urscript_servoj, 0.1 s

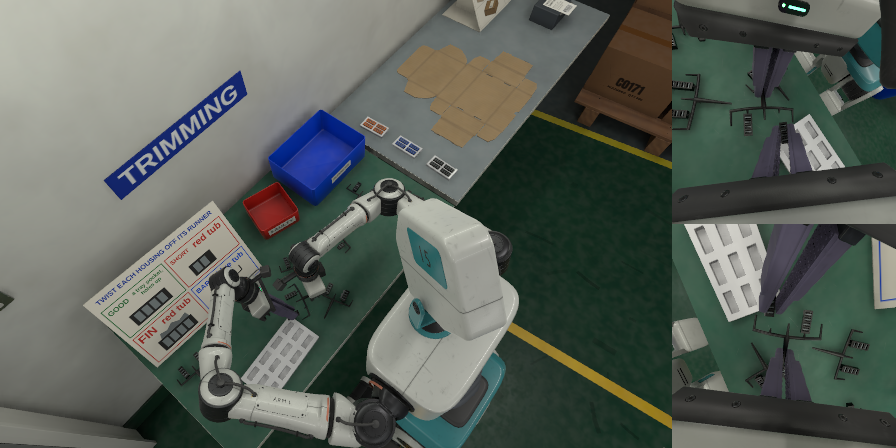R joints 79 5 -80 91 80 -99 19, 404 45 858, -1 1 -100, 91 -41 -1, 6. L joints 103 33 -118 83 136 -81 109, 413 132 867, -46 -29 -84, -86 36 35, 13. Torso joints 302. Base. Camera 22 319 2141, 33 -34 -88, -77 -63 -4
servoj([1.3874, 0.0917, -1.3954, 1.5924, 1.3964, -1.7245, 0.3279]) # right
rq_move(244) # right
servoj([1.7900, 0.5782, -2.0537, 1.4421, 2.3819, -1.4147, 1.8951]) # left
rq_move(229) # left
set_torso([0.302])
set_base([0.000, 0.000, 0.0000])

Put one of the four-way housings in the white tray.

servoj([1.3877, 0.0909, -1.3957, 1.5919, 1.3968, -1.7249, 0.3280]) # right
rq_move(254) # right
servoj([1.8316, 0.7484, -2.0745, 1.5620, 2.3099, -1.3499, 1.9181]) # left
rq_move(255) # left
set_base([0.000, 0.000, -0.0003])
